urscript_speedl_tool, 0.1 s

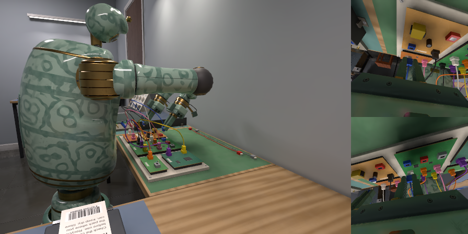R -46 233 922, -55 79 -26, 42 0 -91, 15. L -157 233 1042, -55 80 -26, 43 0 -90, 15. Base. Camera 1121, 0 20 98, 100 -1 0

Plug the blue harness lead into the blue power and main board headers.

speedl(in_tool([0.027, -0.002, 0.030, 0.00, 0.01, -0.03]), a=5) # right
rq_move(255) # right
speedl(in_tool([0.027, -0.003, 0.037, 0.00, 0.00, 0.00]), a=5) # left
rq_move(255) # left
set_base([0.000, 0.000, 0.00])
